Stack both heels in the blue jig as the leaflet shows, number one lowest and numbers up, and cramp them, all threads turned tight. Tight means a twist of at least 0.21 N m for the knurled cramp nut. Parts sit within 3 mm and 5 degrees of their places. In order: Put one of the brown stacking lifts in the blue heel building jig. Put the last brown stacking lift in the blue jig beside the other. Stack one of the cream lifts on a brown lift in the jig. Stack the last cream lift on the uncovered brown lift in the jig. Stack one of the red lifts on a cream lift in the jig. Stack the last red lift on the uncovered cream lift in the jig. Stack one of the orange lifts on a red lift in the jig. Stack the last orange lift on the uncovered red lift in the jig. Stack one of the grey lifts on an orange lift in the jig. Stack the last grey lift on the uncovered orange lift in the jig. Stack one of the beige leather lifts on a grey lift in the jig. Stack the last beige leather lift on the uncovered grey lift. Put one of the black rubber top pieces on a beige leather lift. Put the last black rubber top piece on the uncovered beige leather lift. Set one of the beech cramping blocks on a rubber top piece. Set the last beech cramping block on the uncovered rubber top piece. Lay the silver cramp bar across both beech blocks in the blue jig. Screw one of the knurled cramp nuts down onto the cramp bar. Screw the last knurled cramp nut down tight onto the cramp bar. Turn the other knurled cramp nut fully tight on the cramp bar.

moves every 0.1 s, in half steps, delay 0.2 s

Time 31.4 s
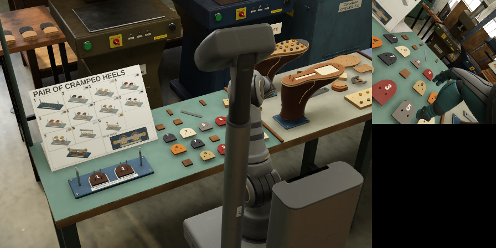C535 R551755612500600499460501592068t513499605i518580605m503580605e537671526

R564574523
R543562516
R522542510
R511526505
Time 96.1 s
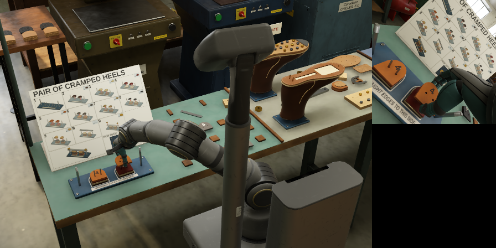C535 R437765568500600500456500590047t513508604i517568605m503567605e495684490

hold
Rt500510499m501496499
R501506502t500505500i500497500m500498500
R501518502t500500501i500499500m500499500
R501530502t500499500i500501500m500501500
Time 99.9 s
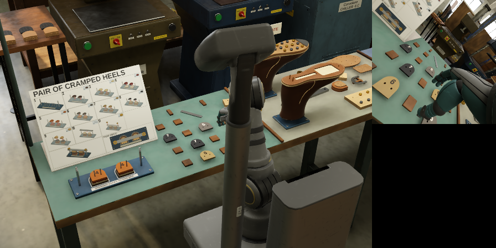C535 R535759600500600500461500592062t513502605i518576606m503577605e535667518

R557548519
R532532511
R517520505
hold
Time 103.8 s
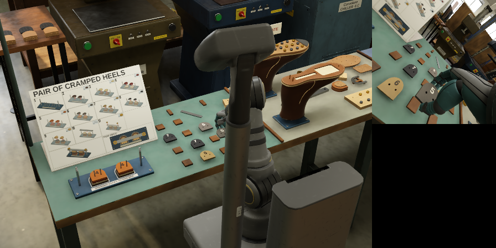C535 R523756595500600500460500592044t513509605i518567606m503567606e537663507

R375482457t500506500i499497500
R373490454499498502500m500497499e465502474
R372496454t500508500i500496500e449506474
R372498454t500513499i500494499m501495499
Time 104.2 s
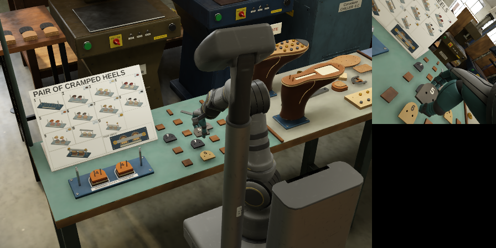C535 R501751588500600500459500591046t513508605i518567605m503566606e534662501

R372500454500498500500t501518498i500490499m501493499
R372500454t501519497i499489498
R372500452i499490499
R374500452t501515498i499492499
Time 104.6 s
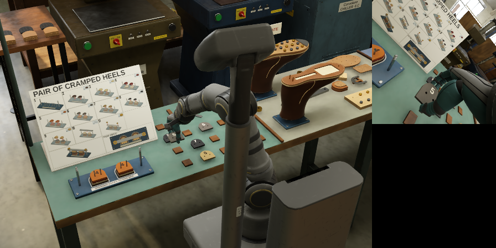C535 R478750579500600500458500591045t513509605i518566605m503566606e522665496

R373500454499498502500t500511499i500494499m500495499
R373500454t500508500i500496500m500496499
R373500454t500506500i500497500
R373500454500498500500t500505500m500497499
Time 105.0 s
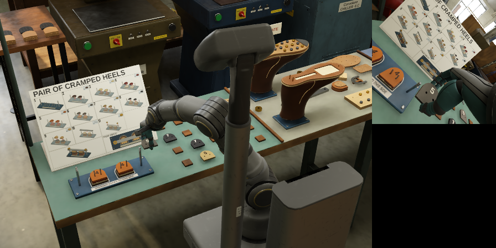C535 R455750571500600500458500591045t513509605i518567605m503567606e509671490

R373502454t500508499m500496499
R377506455500498500500t501513499i499493499m500495499
R387524460t501517498i499491499m501493499
R403542466499498502500t501515499m501494499
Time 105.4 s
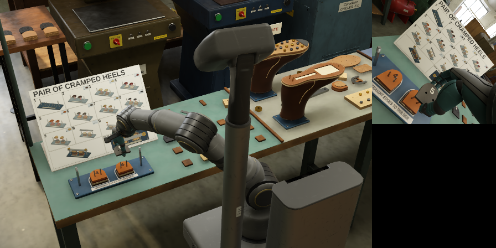C535 R432751562501600500457500590046t513508605i518567606m503566605e498682487

R438556477t500513499i500493499
R470556490t500511499i500494499m500495499
R492544498t500509499i500495499m500496499
R499526502t500508499i499496499
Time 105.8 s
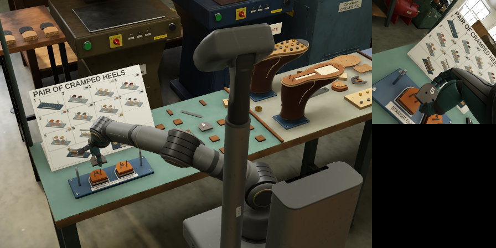C535 R416758557501600500456501590045t513509605i518567605m503566606e490692488

R501512502t500507500i499497500
hold
Rt500509499i500496500
Rt500512499i500494499
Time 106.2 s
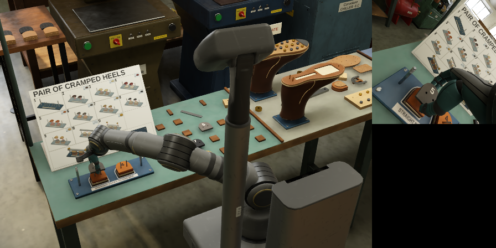C535 R416763556500600500456500590046t513508605i518567605m503566605e489693488

Rt501516498i500492499m501494499
R502498501t500514499
Rt500512499i499494500m500495499
R504498501t500510500i499495500m500495499
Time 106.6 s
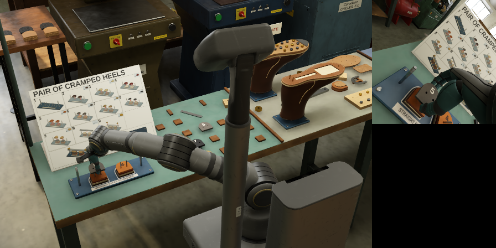C535 R416763556500600500456500590045t513509604i518567605m503566605e489693488

Rt500509500m500496499
Rt500508499i500496499
R502498501t500508499
Rt501512499i500494499m501495499
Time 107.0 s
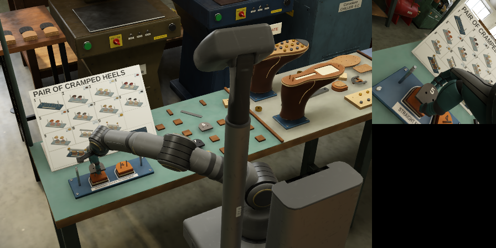C535 R416763556500600500456500590046t513508605i518567606m503566605e489693488

Rt501514499i499493500
Rt500512499i499494500
Rt500511499m500495499
R501500504t500509499i500495499
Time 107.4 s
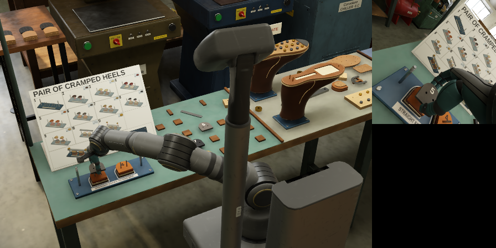C535 R416763556500600500456500590045t513509604i518567605m504566605e489693488

R501504504m500496499
R501512504t500508499i500496499
R501512502t500508500
hold
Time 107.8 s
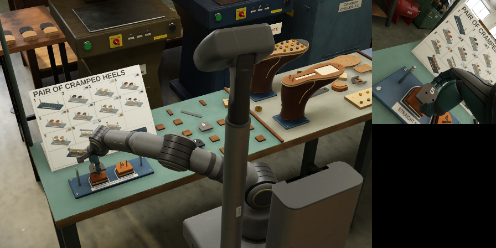C535 R416763557500600500456500590045t513508604i518567605m503566605e489693488

R502502501t500509500
Rt500511499i499495500
Rt500513499i499494500m500495499
hold
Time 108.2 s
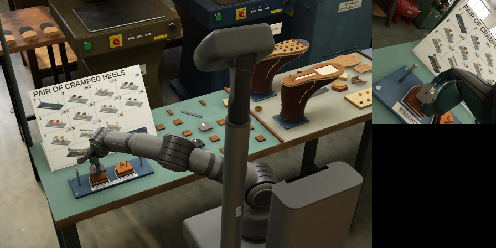C535 R416765557500600500456500590046t513508605i518567605m503566605e489694488

R502510501t500506500i500496500m500497500
R501530502t500499500i500500499m501500500
R501538502t500498500i500501500m500501500
R501526502
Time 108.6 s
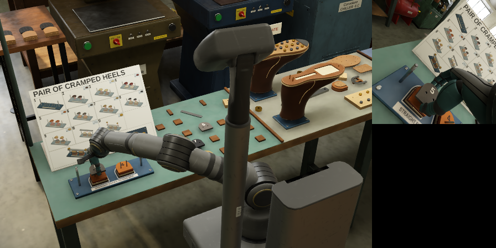C535 R416766557500600500456500590046t513508605i518567605m503567606e488695488

R502510501
hold
hold
hold
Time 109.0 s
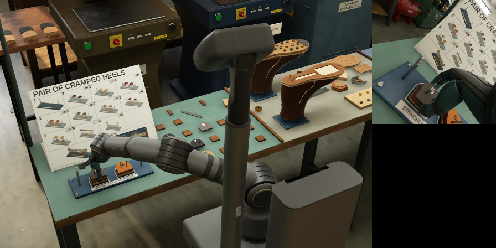C535 R416771557500600500456500590049t513507604i518569605m503568605e487696488

Rt500495500i500506500m500507500
R500494500t500494500i500508500m501509500
R500478500t500495500e502496492
R502458501t500498500
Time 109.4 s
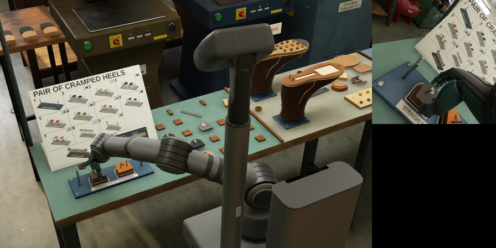C535 R416770557500600500456500590054t513505605i518571606m503571606e487696488

R503432503
R510414509
R534414528t500501500
R561428549
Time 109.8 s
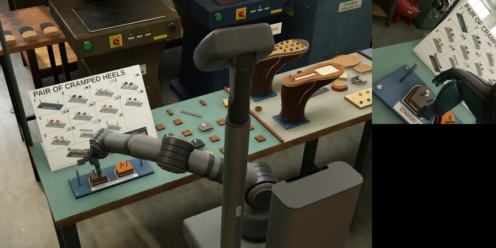C535 R416762557500600500456500590062t513501605i518576605m504577605e490692488

R585454568
R597476579
R601492580
R601498580
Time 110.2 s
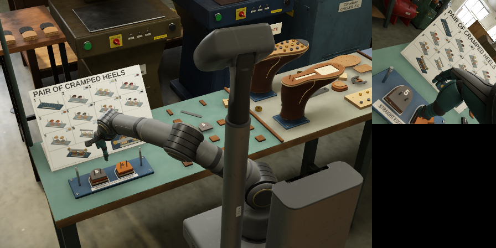C535 R427751566500600500456500590062t513502605i518576605m504577605e497682492

R603500581
R602500583
R602500583
R602498583
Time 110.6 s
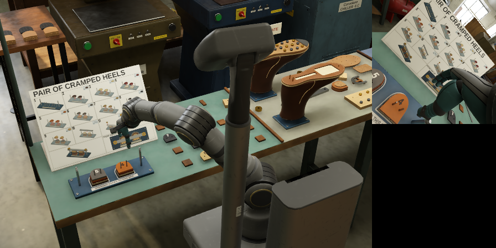C535 R445750580500600500456500590062t513502605i518576605m504577605e504676500

R601498580e539488549
R603498581e537492549
R601500580
R603500581
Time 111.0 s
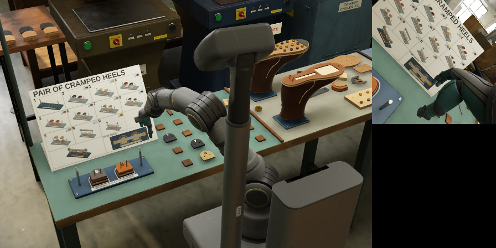C535 R463750594500600500456500590062t513502605i518576605m504577605e511673509

R601504580
R601512580
R599522580
R597534577
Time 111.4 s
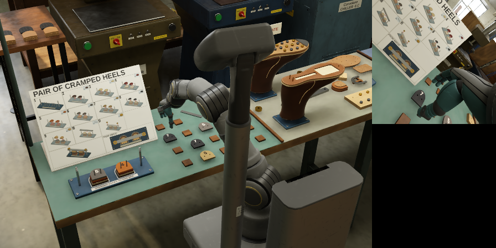C535 R481751609500600500456500590062t513502605i518576605m504577605e518674520

R594546574
R591554572
R584560568
R575560559
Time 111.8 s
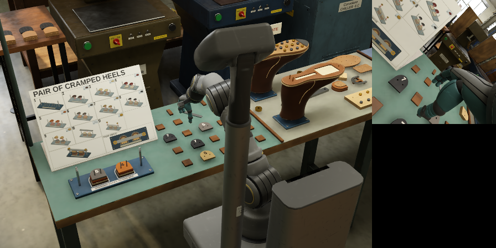C535 R498757623500600499456501590062t513502605i518576605m504577605e524679532

R558554546
R543542534
R524530519
R512518509
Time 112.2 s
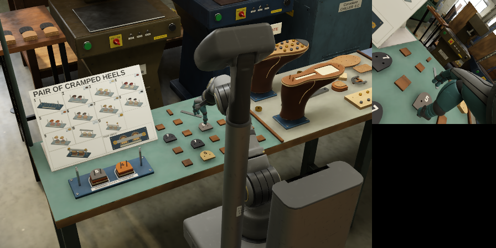C535 R510768633500600499456501590062t513502605i518576605m504577605e530687541

hold
hold
hold
hold
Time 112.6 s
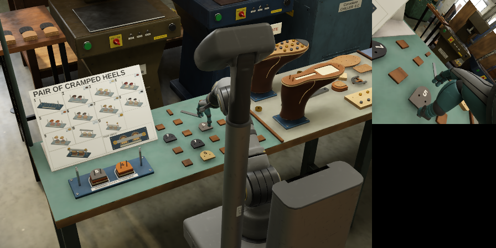C535 R513771634500600500456500590062t513502605i518576605m504577605e531688543

R500500500
hold
R498502499
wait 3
R502516499t500502500i500498500m500498500
R503530497t500506500i500497500
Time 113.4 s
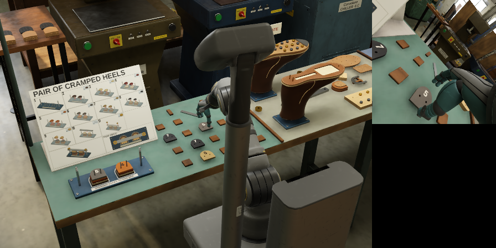C535 R512771634500600500456500590062t513502605i518576605m504577605e530688543

R503538497t500502500i500499500e499514510
R501532498t500507500i500496500m500497500
R500520500t500499500i500501500m500499500
Ri500501500
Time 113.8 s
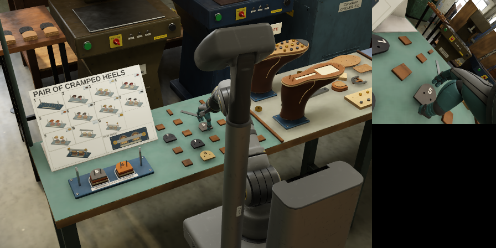C535 R513777634500600500456500590056t513506605i518574605m504575605e531690544

hold
Rt500498500
hold
Rt500503500i500498500m500497500
R500500500t500505500i500496500m500495500
R500502500i500496500
